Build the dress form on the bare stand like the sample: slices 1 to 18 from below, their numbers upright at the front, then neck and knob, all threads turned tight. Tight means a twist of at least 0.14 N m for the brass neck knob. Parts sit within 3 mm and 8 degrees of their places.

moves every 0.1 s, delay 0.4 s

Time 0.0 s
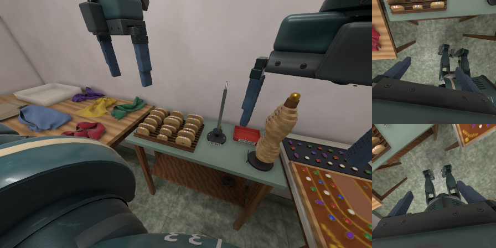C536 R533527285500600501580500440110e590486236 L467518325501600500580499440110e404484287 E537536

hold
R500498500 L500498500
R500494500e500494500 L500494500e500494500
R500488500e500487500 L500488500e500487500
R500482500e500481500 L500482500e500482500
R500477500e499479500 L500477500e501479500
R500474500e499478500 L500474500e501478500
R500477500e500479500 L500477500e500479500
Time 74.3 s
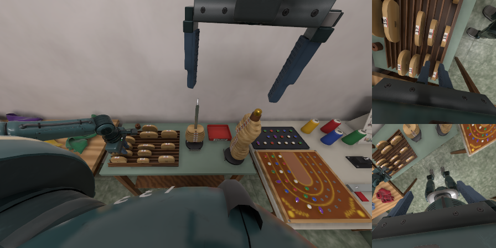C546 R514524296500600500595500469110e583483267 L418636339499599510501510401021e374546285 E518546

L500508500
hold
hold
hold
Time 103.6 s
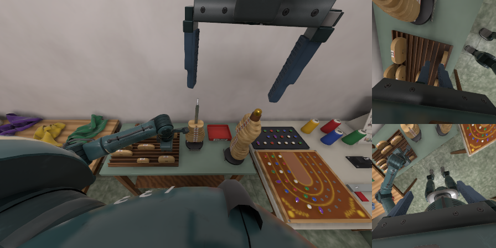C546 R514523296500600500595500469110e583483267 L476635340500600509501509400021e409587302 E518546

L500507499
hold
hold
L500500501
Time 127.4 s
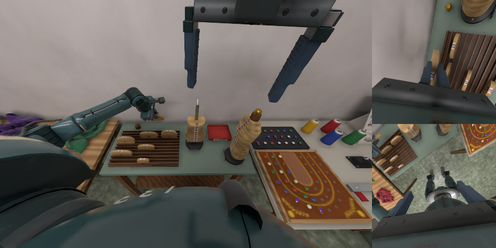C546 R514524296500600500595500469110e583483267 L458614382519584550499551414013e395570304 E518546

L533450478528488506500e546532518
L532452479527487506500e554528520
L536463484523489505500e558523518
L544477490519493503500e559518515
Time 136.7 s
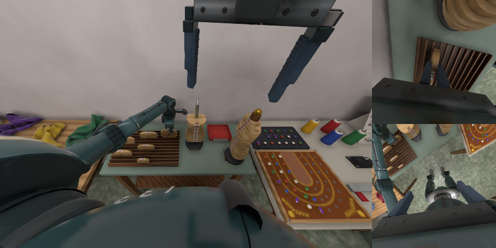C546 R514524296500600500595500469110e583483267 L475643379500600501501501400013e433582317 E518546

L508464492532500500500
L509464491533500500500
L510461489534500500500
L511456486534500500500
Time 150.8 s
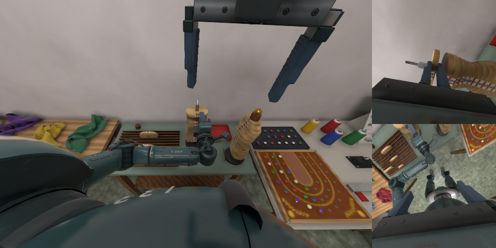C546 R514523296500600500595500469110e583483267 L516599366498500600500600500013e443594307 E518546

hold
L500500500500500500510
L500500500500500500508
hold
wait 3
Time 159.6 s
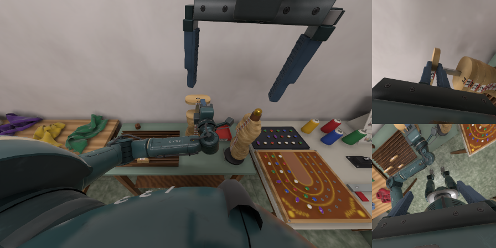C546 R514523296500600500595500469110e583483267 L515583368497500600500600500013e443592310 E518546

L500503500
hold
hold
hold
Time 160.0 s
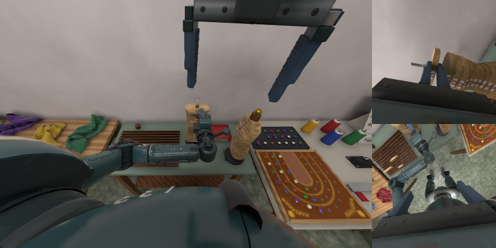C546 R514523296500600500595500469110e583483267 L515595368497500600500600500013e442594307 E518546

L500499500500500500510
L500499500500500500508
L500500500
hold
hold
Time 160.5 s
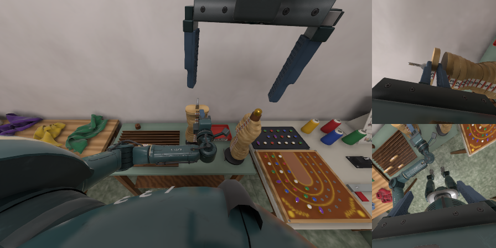C546 R514523296500600500595500469110e583483267 L515596368497500600500600500013e442594307 E518546

hold
L500499492
L499499479
L490504475495500499500
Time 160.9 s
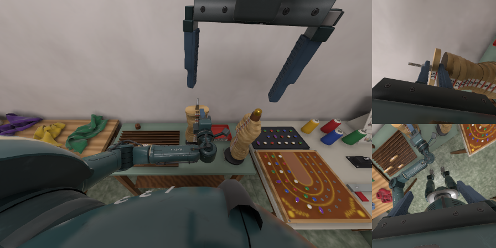C546 R514523296500600500595500469110e583483267 L515596368497500600500600500022e442594307 E518546

L473511482485500499500
L458518492477500500500e459497495
L448523496472500500500e451491496
L443525496469500500500
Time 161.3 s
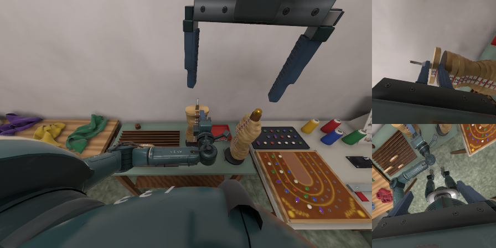C546 R514523296500600500595500469110e583483267 L515596362497502600500600498021e440596304 E518546

L441526495469500500500
L440526494471500500500
L440527493474501500500
L440528493476501500500
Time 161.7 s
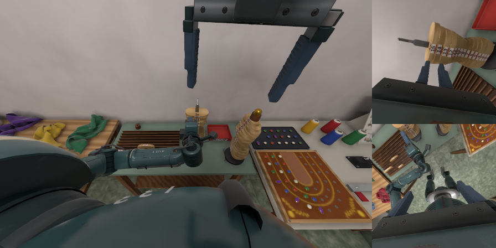C546 R514523296500600500595500469110e583483267 L495604358498537593501593463021e420593301 E518546

L440528493477500500500
L440528493477499500500
L441527492477500500500
L440526491477500500500
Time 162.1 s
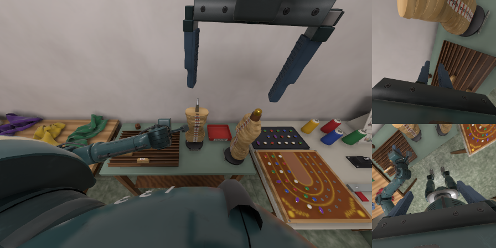C546 R514523296500600500595501469110e583483267 L472614355499569573501573431021e401584297 E518546

L440525491478500500500
L441525492478500500500
L442524492478500500500
L451524492481500500500
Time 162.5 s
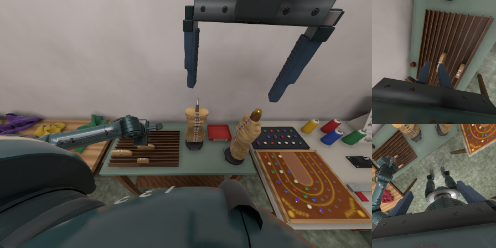C546 R514523296500600500595501469110e583483267 L443627352499591541501541409021e380561289 E518546

L464526494486500500500
L480524496492500500500
L492516498
L499508499
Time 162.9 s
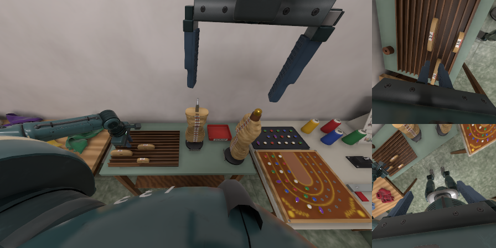C546 R514523296500600500595500469110e583483267 L417638349500599510501510401021e377554287 E518546

hold
L500501500
hold
hold
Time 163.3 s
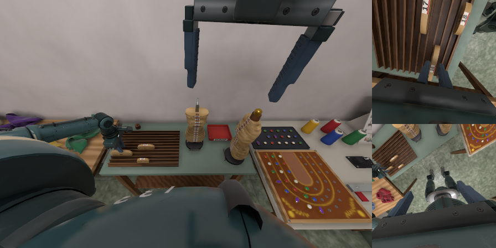C546 R514523296500600500595500469110e583483267 L409646347500600500501500400021e378558288 E518546

hold
L500508500
L500515500499501500500
L500515500
L500510500
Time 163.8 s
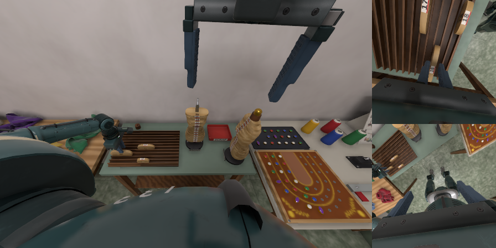C546 R514523296500600500595500469110e583483267 L409647347500600500501500400021e378558288 E518546

hold
hold
L500500500
hold
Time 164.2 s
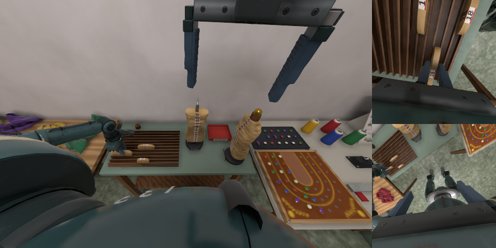C546 R514523296500600500595500469110e583483267 L409652347500600499500499400021e380562288 E518546

L500500500500500500487
hold
hold
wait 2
L500500500500500500495
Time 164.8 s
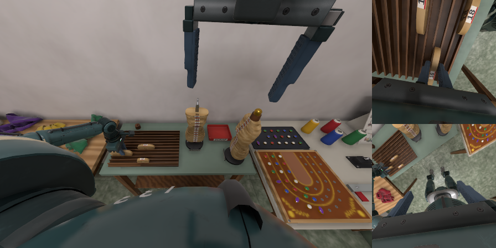C546 R514523296500600500595500469110e583483267 L409653347500600500500500400016e380562288 E518546

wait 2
L500497500
L500484501501500500500
L500469501503499500500
L501454502508499500500
L504446504513500500500
L518448507517500500500
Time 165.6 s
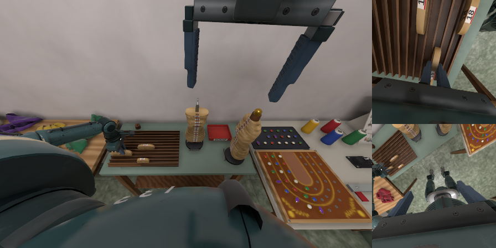C546 R514523296500600500595500469110e583483267 L409651347500600500500500400013e380562288 E518546

L534453511521500500500
L545459513523500500500
L551462514524500500500
L552465515524500499500
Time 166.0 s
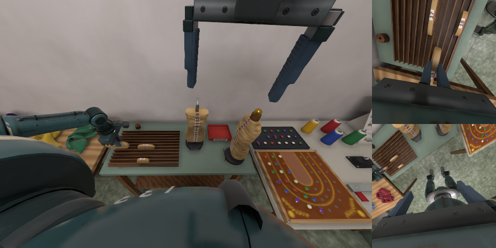C546 R514523296500600500595500469110e583483267 L413628349499598519501519402013e374541285 E518546

L552464515524500499500
L553462514525500500500e520552517
L552461514525499500500e530556522
L552461514524499500500e538555525
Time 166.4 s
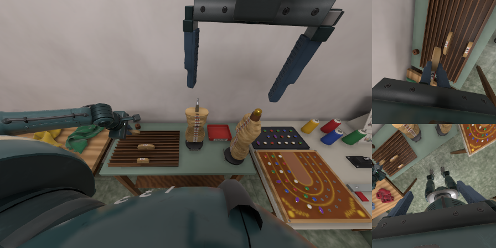C546 R514523296500600500595500469110e583483267 L434611355499585552501552415013e374545286 E518546

L552461513524500500500
L552461512524500500500
L552462511523500500500
L552464510522500501500
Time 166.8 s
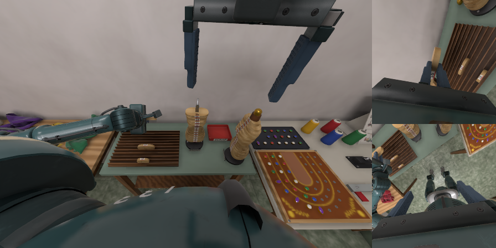C546 R514523296500600500595500469110e583482267 L454597360498565576501576435013e382562292 E518546

L551469508521500501500
L550480506517500500500
L549490505514500500500e545508513
L546497504511500500500
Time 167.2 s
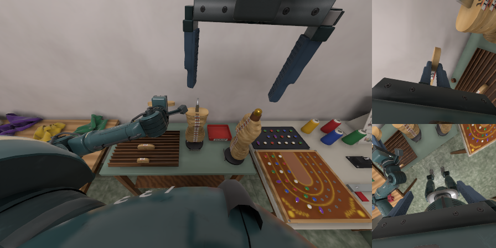C546 R514523296500600500595500469110e583483267 L480578366498531595500595469013e410583306 E518546

L542501503509501500500
L538502502507501500500
L532502502506500500500
L521503502
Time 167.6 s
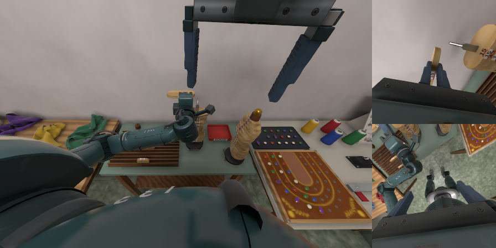C546 R514523296500600500595500469110e583483267 L499573368497511599500599489013e426587311 E518546

L509505501501501500500
L502503500
hold
L500500500
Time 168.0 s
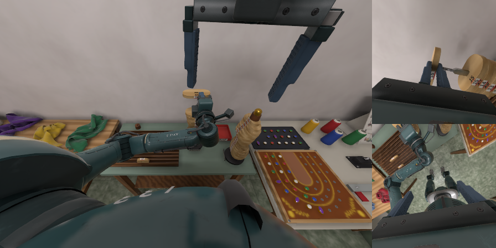C546 R514523296500600500595500469110e583483267 L515574369497501600500600499013e443589312 E518546

hold
hold
hold
L499502500
L499505500
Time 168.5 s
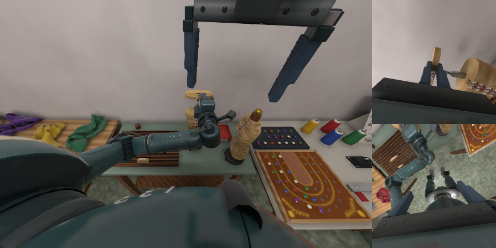C546 R514523296500600500595500469110e583483267 L516575369498501600500600499013e444589312 E518546

L499508500
L500510500
L500513500
L501518500
L500525500e498504496
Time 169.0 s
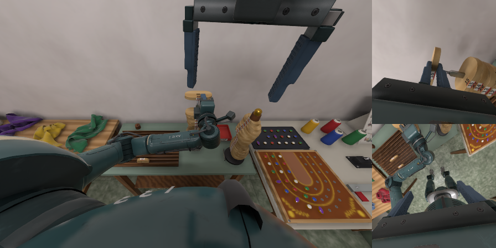C546 R514523296500600500595500469110e583483267 L515576369498501600500600499013e443590312 E518546

L500528499
L500523500
L501516500
L500508500
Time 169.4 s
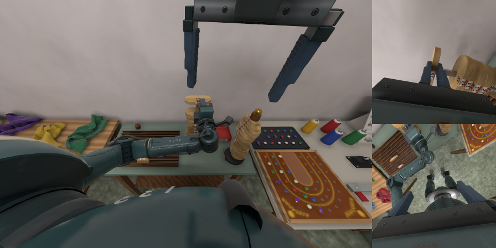C546 R514523296500600500595500469110e583483267 L515583369498501600500600499013e443592310 E518546

hold
L500500500
hold
hold
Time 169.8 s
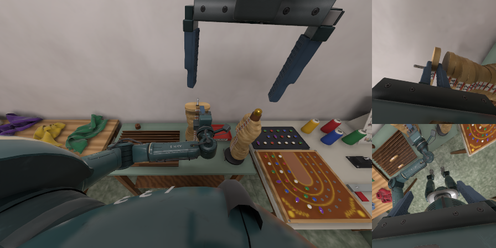C546 R514523296500600500595500469110e583483267 L515592369498501600500600499013e442594307 E518546

L500500500501500500510
L500500500501500500508
L500500500500500500500
hold
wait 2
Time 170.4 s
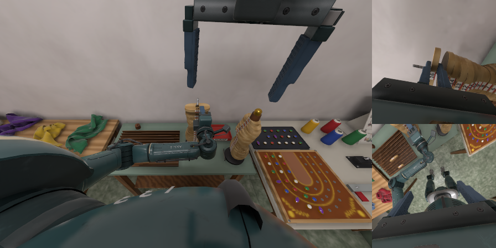C546 R514523296500600500595500469110e583483267 L515592369498500600500600500023e442594307 E518546

L499500492
L499500478499500500500
L489507474494500500500
L472517482485500500500
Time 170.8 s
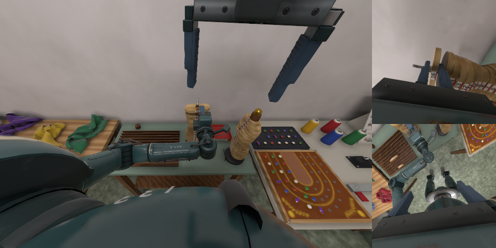C546 R514523296500600500595500469110e583483267 L515592369498500600500600500022e442594307 E518546

L456527492476499500500e459499493
L447532496471499500500e451493493
L444536497468500500500e447488491
L443538497466501499500
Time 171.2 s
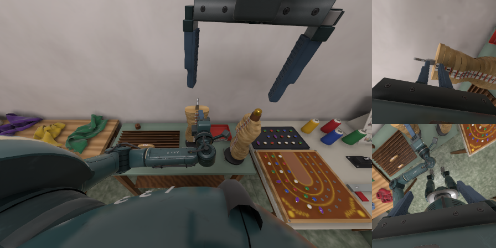C546 R514523296500600500595501469110e583483267 L510596361498511599500599489021e436596304 E518546

L444539498465500500500
L445541499465500500500
L446543499464500500500
L447542499464500500500
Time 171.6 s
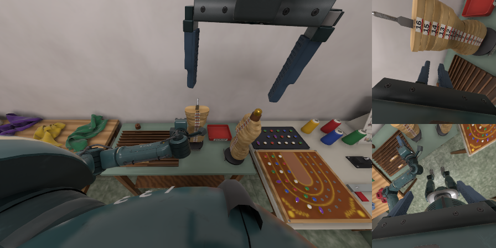C546 R514523296500600500595501469110e583483267 L485611359498556583501583444021e413591300 E518546

L449539499465500500500
L451535499467500500500
L460533498473500499500
L473532498481500499500
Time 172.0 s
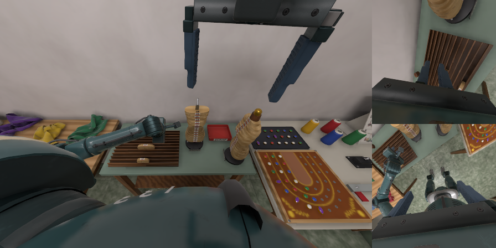C546 R514523296500600500595500469110e583483267 L461629359498590543501543410021e397580297 E518546

L485527498488501500500
L494517499
L498508500
hold
